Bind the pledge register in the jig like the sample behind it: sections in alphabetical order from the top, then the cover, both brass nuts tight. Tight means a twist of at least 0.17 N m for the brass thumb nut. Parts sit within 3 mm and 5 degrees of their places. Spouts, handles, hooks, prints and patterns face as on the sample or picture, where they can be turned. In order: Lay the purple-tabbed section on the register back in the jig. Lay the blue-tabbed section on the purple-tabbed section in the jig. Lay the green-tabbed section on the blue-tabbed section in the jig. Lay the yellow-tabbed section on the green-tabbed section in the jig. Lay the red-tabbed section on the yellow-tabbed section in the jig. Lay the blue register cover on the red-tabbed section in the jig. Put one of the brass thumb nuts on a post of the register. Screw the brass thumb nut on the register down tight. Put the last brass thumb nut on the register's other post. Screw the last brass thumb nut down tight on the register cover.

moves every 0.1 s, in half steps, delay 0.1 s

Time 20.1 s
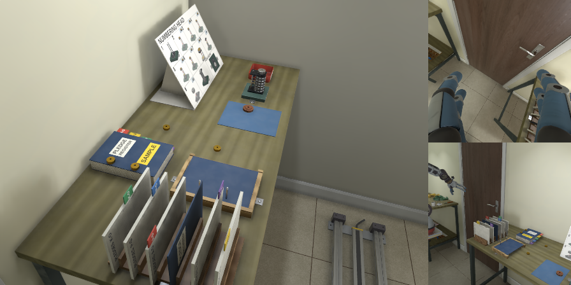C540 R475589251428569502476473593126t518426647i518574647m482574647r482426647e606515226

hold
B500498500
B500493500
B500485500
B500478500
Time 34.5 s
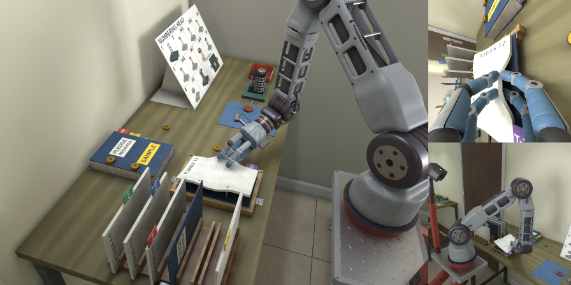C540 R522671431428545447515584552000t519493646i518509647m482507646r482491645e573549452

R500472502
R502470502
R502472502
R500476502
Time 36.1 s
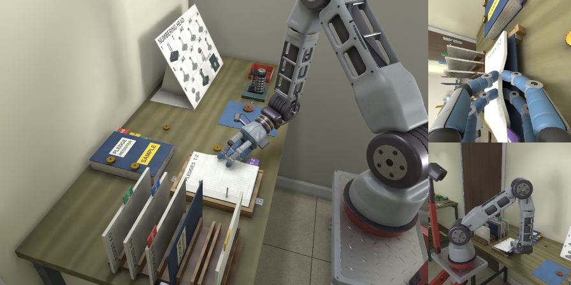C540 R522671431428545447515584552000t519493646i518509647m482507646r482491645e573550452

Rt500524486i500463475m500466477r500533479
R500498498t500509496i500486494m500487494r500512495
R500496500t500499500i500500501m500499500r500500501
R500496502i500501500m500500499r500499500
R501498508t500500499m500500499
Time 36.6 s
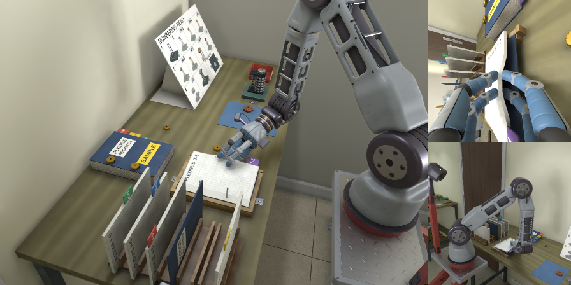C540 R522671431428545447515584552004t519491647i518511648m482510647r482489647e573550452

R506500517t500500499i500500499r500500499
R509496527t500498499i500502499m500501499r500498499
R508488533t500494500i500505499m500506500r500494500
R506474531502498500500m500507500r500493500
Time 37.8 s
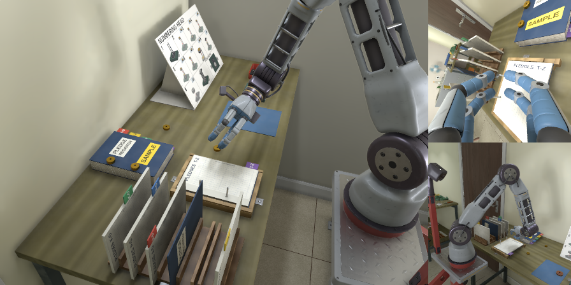C540 R512646423445553436479566572015t519485646i518516647m482516646r482484647e575530429

R449440427526458517500
R449440427528458516500
R449444427528458516500
R449454427526458517500
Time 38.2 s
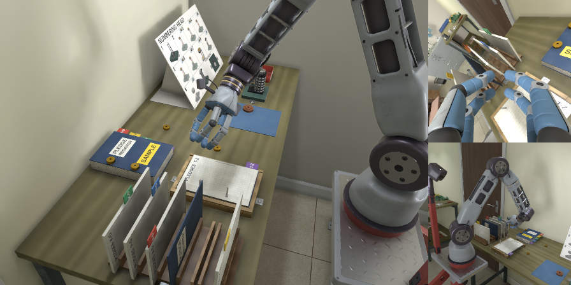C540 R501633406459562432449546573015t519485646i518516647m482516646r482484647e574523412

R449466427526458517500
R449482425526458515500
R449494423528458516500
R449506425528460516500
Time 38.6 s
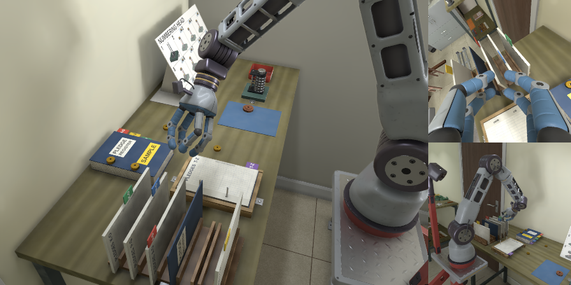C540 R490629390473572436423524559015t519485646i518516647m482516646r482484647e570521401

R451508425526460517500
R452514430524460515500
R456516434523464513500
R464522445519474510500
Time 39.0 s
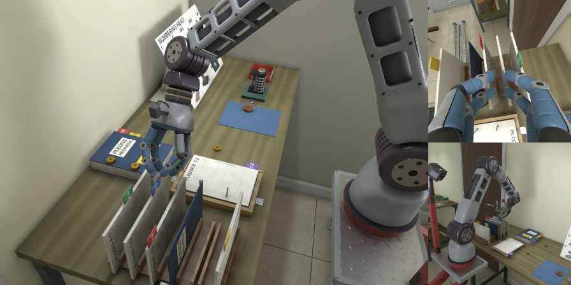C540 R480632375483581444407506537015t519485646i518516647m482516646r482484647e563524392

R475528457513482510500
R486536470505490505500
R492540481502496502500
R498540488
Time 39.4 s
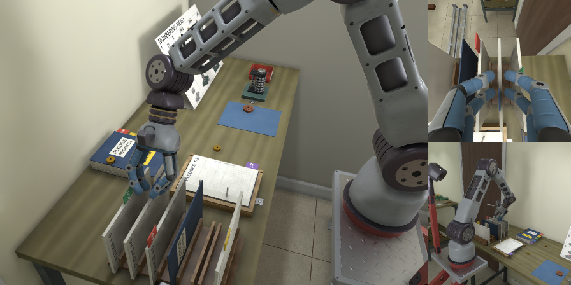C540 R477640368485584448404500528015t519485646i518516647m482516646r482484647e557527389

R497540490
R497534490
R499528492
R500514496
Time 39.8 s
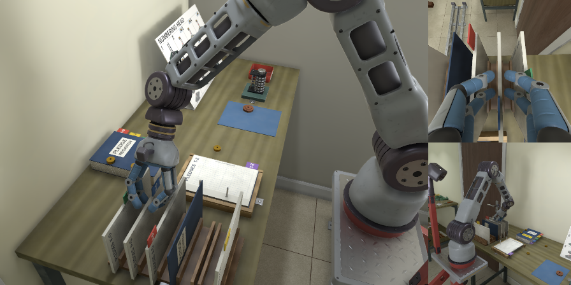C540 R476647366484584448404500528015t519485646i518516647m482516646r482484647e552530389

hold
R500500500
hold
Rt500501500i500498500m500499500r500502500
Rt500504500i500495500m500496500r500506500
R500502500
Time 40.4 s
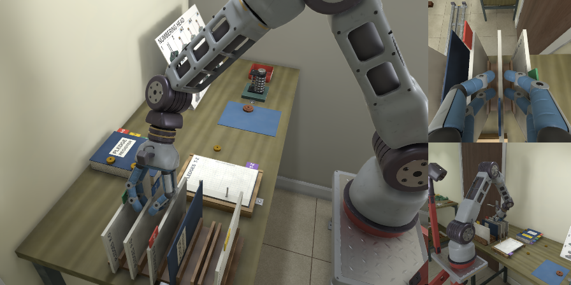C540 R476648366484584448404500528012t519486646i518514647m482515646r482486647e552530389

Rt500504500i500495500m500496500r500506499
R500502500t500504500i500495500m500496500r500506499
Rt500504500i500495500m500496500r500505500
R500496500t500501500i500498499m500499500r500502499
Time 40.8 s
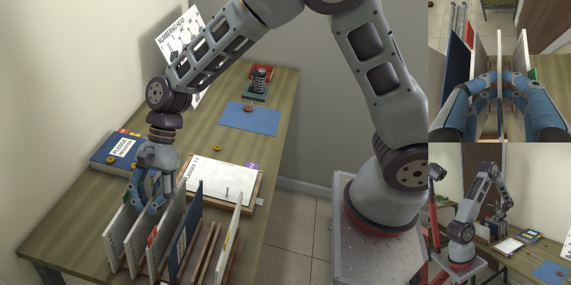C540 R476648366484584448404500528004t519490647i518510647m482511647r482491647e552530389

R501480506t500512494i500481490m500482491r500519490
R504464515t500524486i500465477m500465478r500534477
R508450531t500531479i500457466m500457467r500542466
R512446546i500458467
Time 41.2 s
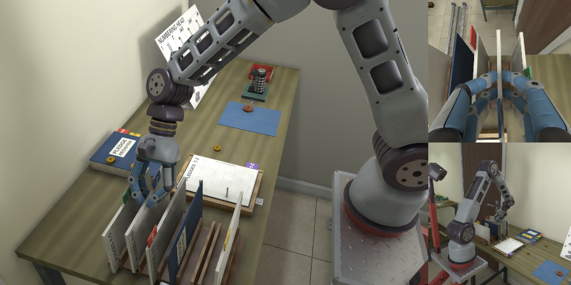C540 R477641369484584448404500528000t519492645i518508646m482509646r482493646e556527390

R518450565t500529480
R522458579m500459469r500541468
R526468596
R529474606
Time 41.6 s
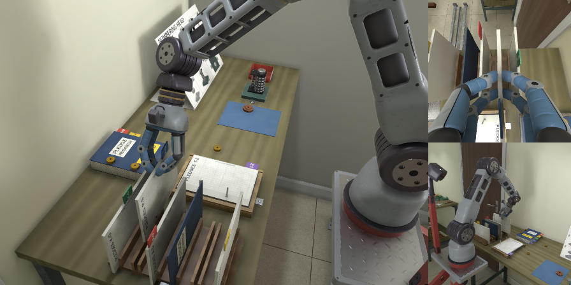C540 R482632386484584448404499528000t519493645i518508646m482509645r482493645e564524396

R531476611
R531476609500500498500
R530478602500502496500
R529482592499506496500
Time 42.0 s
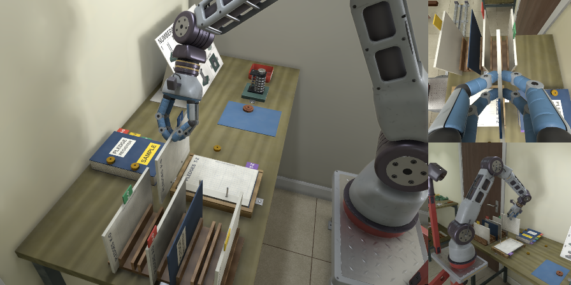C540 R489627410485584448404500529000t519493645i518508646m482509645r482493645e568523405

R529488572497514492500
R530494552496522485500
R527500527492532481500
R525506509489540478500
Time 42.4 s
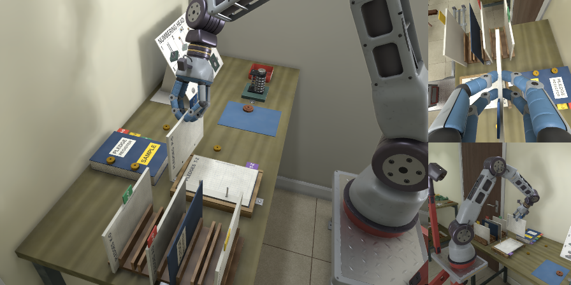C540 R495625421484583447411511544000t519493645i518508646m482509645r482493645e571523410

R526510499487542478500
R526510499485544478500
R527512497483544478500
R527514497480542479500
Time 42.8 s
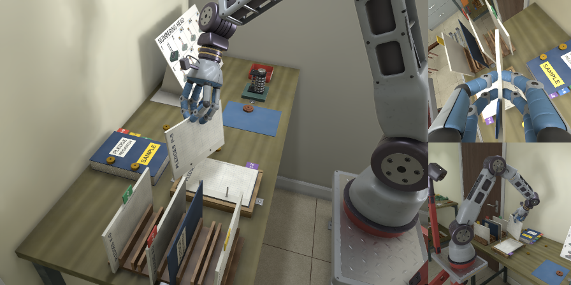C540 R501627421479579443433531568000t519493645i518508646m482509645r482493645e574522411

R529514497478542483500
R529512497478544485500
R529514497476544485500
R527516497475544487500
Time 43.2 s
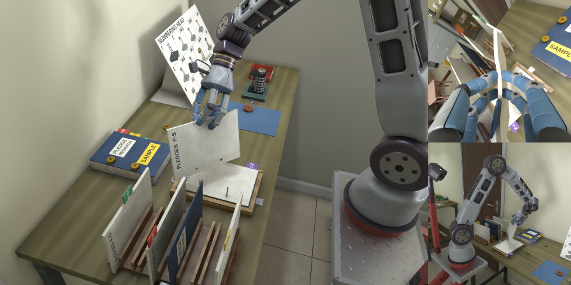C540 R507630420469572438462551578000t519493645i518508646m482509645r482493645e577522413

R529516497475544491500
R531514496473542493500
R529518497472542495500
R529518495472544497500
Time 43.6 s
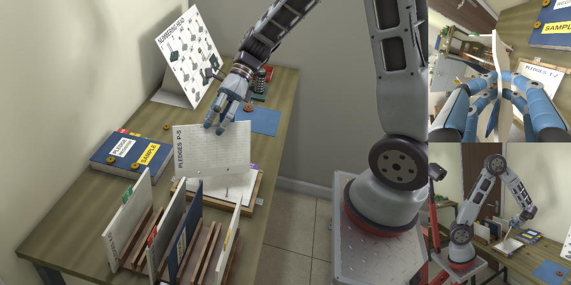C540 R512633420452561437491568573000t519493645i518508646m482509645r482493645e581521416

R529518495474542499500
R527522495474540501500
R524528499478534501500
R520534502484526502500
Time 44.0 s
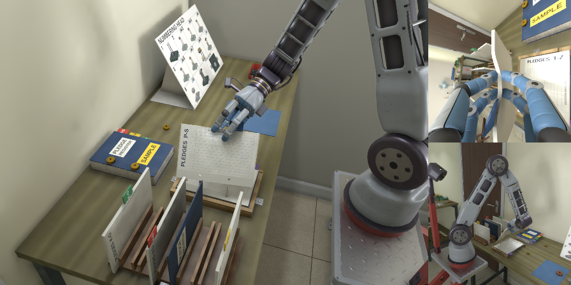C540 R517638419433549444511581558000t519493645i518508646m482509645r482493645e583523422

R515544508490516501500
R512550516494508499500
R509552523498504500500
R509552527
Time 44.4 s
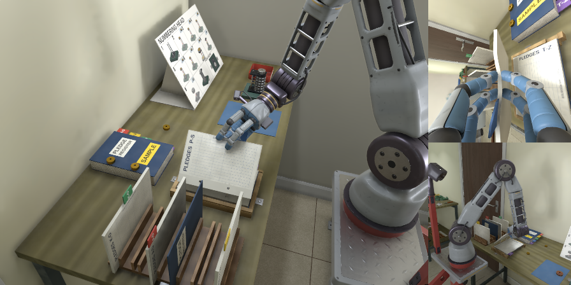C540 R520648423428546447515584553000t519493645i518508646m482509645r482493645e580530432

R509548527500500500500
R507544525
R505538521t500528481m500458468r500541469
R504530515
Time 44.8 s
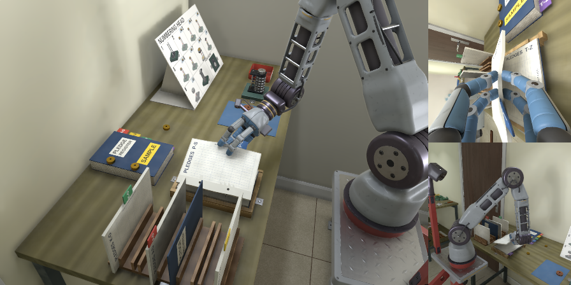C540 R521658428428546447515584553000t519493645i518509646m482509645r482493645e577538442

R503516508
hold
hold
hold
R500500500500502500500
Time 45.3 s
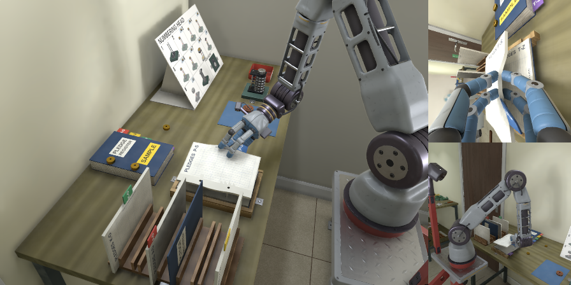C540 R522660429428546448515584553000t519493645i518508646m482509645r482493645e577540444

R500502500500504500500
R501502504500504500500
R501502506
R501502506
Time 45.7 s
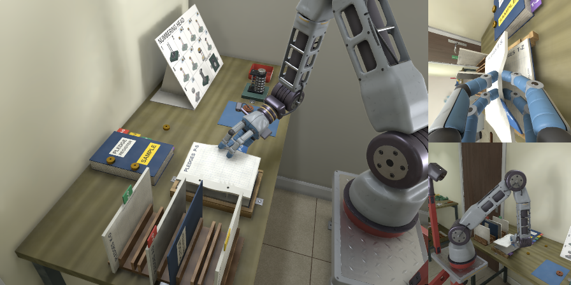C540 R522660430427546449516584552000t519493645i518508646m482509645r482493645e577540445

R501502504
R502506502
R502510502
R500516500
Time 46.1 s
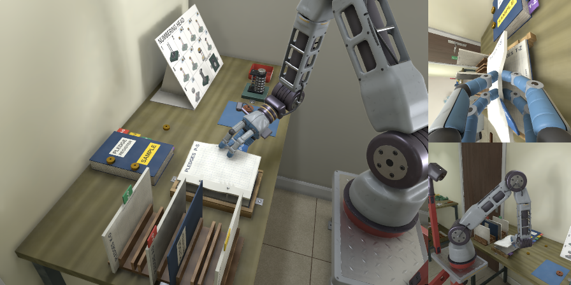C540 R522662430427546449516584552000t519493645i518508646m482509645r482493645e577541446

R500520500
R500524498
R500526498
R500526498
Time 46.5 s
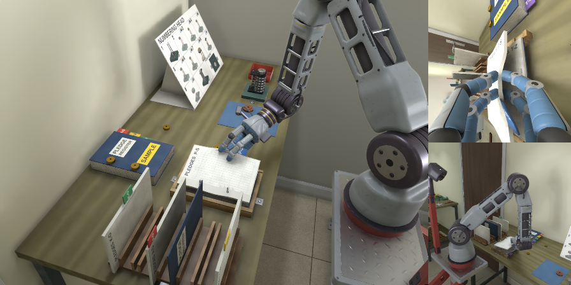C540 R522666430427546449516584552000t519493645i518509646m482509645r482493645e575546449

R500520500
R500512500
hold
hold
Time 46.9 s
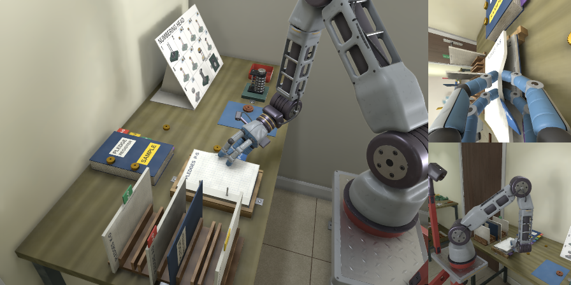C540 R522670430427546449516584552000t519493645i518508646m482509645r482493645e574548451

Rt500522487i500466478m500467478r500533479
R500500500t500508496i500487494m500487494r500513494
R500498500t500499500i500500501m500500501r500501500
R500496502i500501500m500501500r500500499
R503498508r500500499
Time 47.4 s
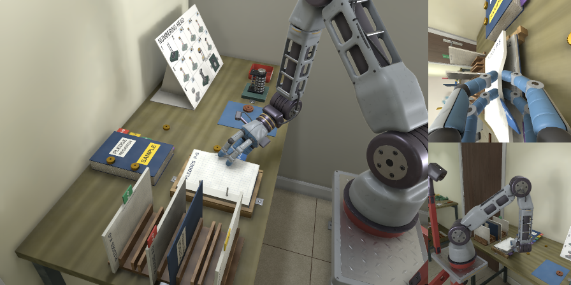C540 R522669430427546449516584552004t519490646i518510647m482510647r482491646e574548451

R506500517t500500499i500500499m500500499r500500499
R507498525t500498500i500501499m500502499r500498500
R506492529t500496500i500502499m500503499r500498500
R506478529t500498500m500503499r500498500
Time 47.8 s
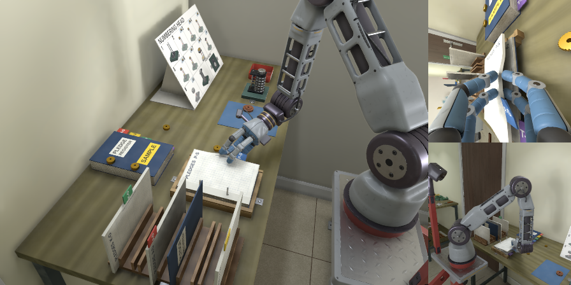C540 R523669434427546449516584552006t519489645i518511646m482512646r482489646e577548452

R505466527502496502500
R494454513505490505500
R480446496511484505500m500499500
R465442472517474508500t500499500i500501500r500498500
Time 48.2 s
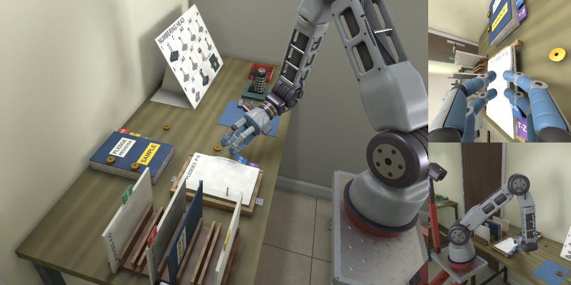C540 R523661438429546447512582556010t519488645i518513646m482515645r482488646e580541446

R453444454521466513500t500498501i500502501m500500501r500497501
R444446445524464515500t500497501m500501501
R441446438526462515500
R441446436527460513500i500501500r500499500
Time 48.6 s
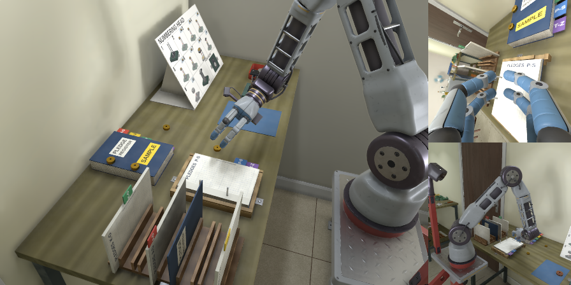C540 R513648428439550439489571569013t519485646i518515647m482515646r482485647e575532431

R441446436526460515500
R439446436524460515500
R440448434524460515500
R442452434526460515500
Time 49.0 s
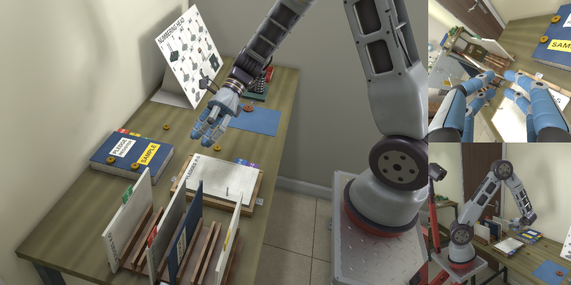C540 R500637413453558433460554574015t519485646i518516646m482515646r482484647e571526416

R442458434526460515500m500501500
R440468434524460515500
R440482434524460515500
R442494434526460515500
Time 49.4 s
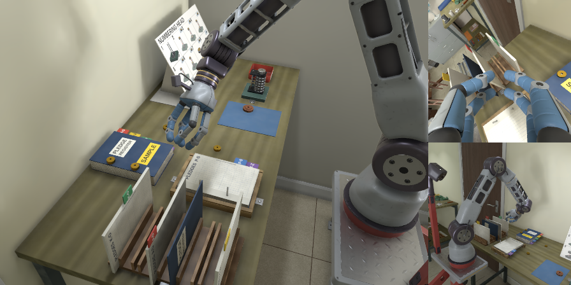C540 R487629399467567433433534566015t519485646i518516646m482516646r482484647e567524405

R442504432526462515500
R440510432526462515500
R442510434526462515500
R449512439523464513500
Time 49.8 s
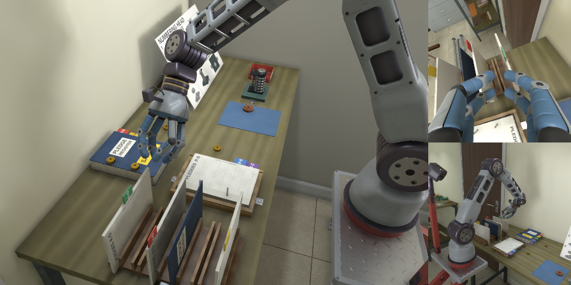C540 R475630384479577440413513548015t519485646i518516646m482516646r482484647e559527397

R456518446519470510500
R465526457515478508500
R476530467509486507500
R487536476503494504500
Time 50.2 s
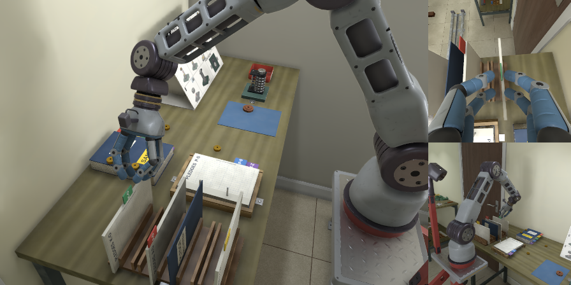C540 R466635374485583447405502530015t519485646i518516646m482516646r482484647e551531392

R494538483502498502500
R498538488
R497536490
R497532492
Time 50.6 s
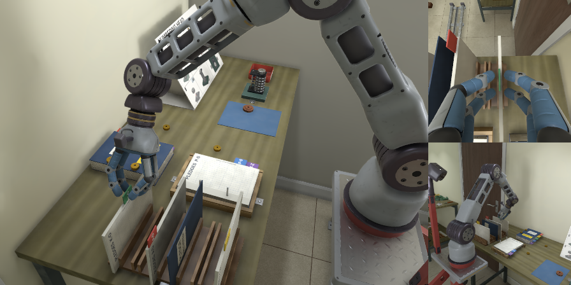C540 R465643370485584448404500528015t519485646i518516646m482516646r482484647e547534391

R499526492
R500514496
hold
R500500500
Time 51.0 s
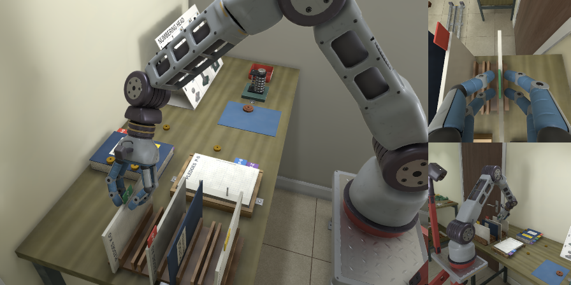C540 R464648369485584448404500528015t519485646i518516646m482516646r482484647e545536390

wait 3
Rt500502500i500497500m500498500r500503500
R500502500t500504500i500495500m500496500r500505500
Rr500505500
R500502500t500504500i500495500m500496500r500505500
Rt500504500i500495500m500496500r500505500
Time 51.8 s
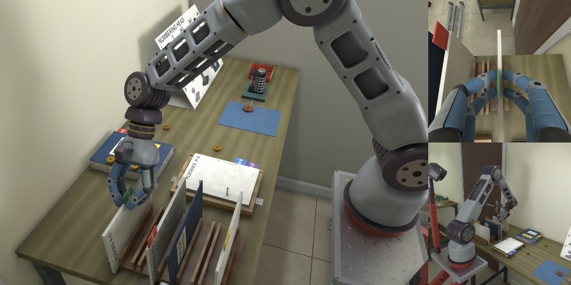C540 R464648369484584448404500528007t519488646i518511647m482513646r482489647e545536390

R500496500i500495500m500496500r500505500
R501480506t499500500i500498499m500499500r500502499
R504464517t500512494i500480490m500482491r500519490
R508450531t500524486i500465477m500466478r500535477
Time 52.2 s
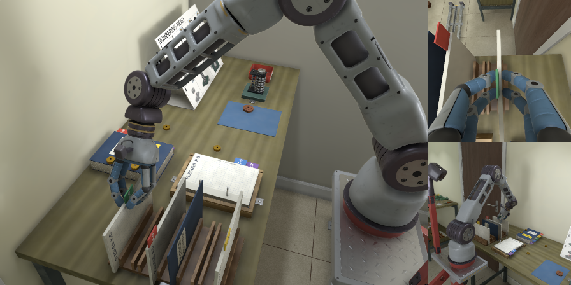C540 R464645370484584448404500528004t518489647i518510647m482511647r482491647e547534391

R512446546t500532479i500457466m500457467r500543466
R516450564i500458467m500459469
R522458581t500530480r500541467
R526466596
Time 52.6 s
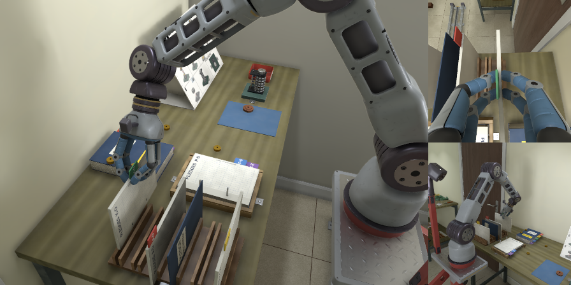C540 R468635382484584448404500528000t518492645i518508646m482509645r482493646e554530396

R529472606m500459469r500541468
R531476611500500498500
R533476609
R532480603500502498500
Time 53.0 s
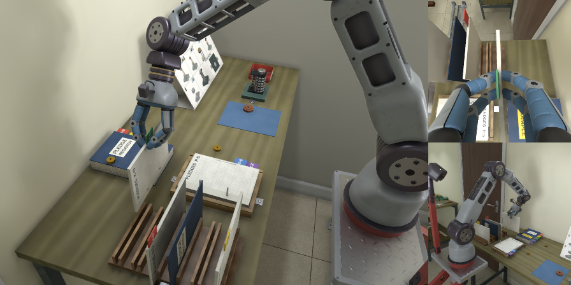C540 R475628405485584448404500528000t518492645i518508646m482509645r482493646e559529406

R531482592499506496500
R531488572497514492500
R534494549494524485500
R536500523490534481500
